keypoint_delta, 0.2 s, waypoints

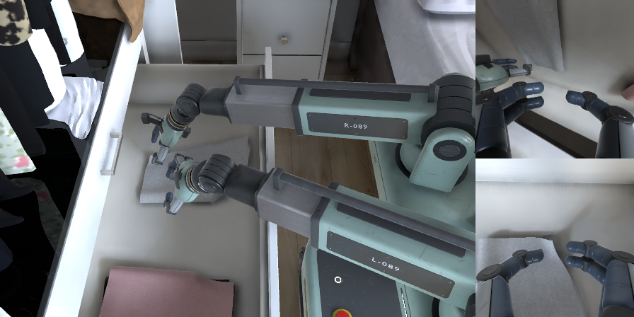R -230 991 819, -49 87 10, 3 -10 99, 30, tips 0 -24 130, 12 23 131, -12 23 130. L -164 899 634, -50 76 42, -19 38 -90, 30, tips 0 24 130, 12 -23 131, -12 -23 131. Camera 1383, -1 78 62, 100 1 0

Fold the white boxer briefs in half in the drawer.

R499501500498499495498498504t500500500i500500501m500501501 L500500500499502496501498504i500500500m500500500
